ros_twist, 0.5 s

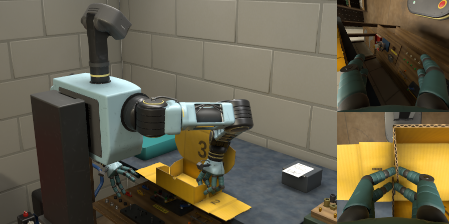R 424 -137 878, -24 1 -97, 3 100 0, 0, tips 19 0 125, 19 14 127, -19 7 123, -19 -6 125. L 344 284 777, 23 -73 -64, -19 61 -77, 112, tips 19 66 131, 19 -66 131, -19 -66 131, -19 66 131. Base. Camera -670 -1120 1669, 64 71 -30, 74 -67 -1

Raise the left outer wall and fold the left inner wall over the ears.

right_twist: {linear: {x: 0.000, y: 0.000, z: 0.000}, angular: {x: 0.00, y: 0.00, z: 0.00}}
right_gripper: {position: 0.000}
right_thumb: {thumb_x: 0.000, thumb_y: 0.000, thumb_z: 0.000}
right_index: {index_x: 0.000, index_y: 0.000, index_z: 0.000}
right_middle: {middle_x: 0.000, middle_y: 0.000, middle_z: 0.000}
right_ring: {ring_x: 0.000, ring_y: 0.000, ring_z: 0.000}
left_twist: {linear: {x: 0.002, y: -0.003, z: 0.000}, angular: {x: 0.00, y: 0.00, z: 0.00}}
left_gripper: {position: 0.112}
left_thumb: {thumb_x: 0.000, thumb_y: 0.000, thumb_z: 0.000}
left_index: {index_x: 0.000, index_y: 0.000, index_z: 0.000}
left_middle: {middle_x: 0.000, middle_y: 0.000, middle_z: 0.000}
left_ring: {ring_x: 0.000, ring_y: 0.000, ring_z: 0.000}
cmd_vel: {linear: {x: 0.000, y: 0.000}, angular: {z: 0.000}}
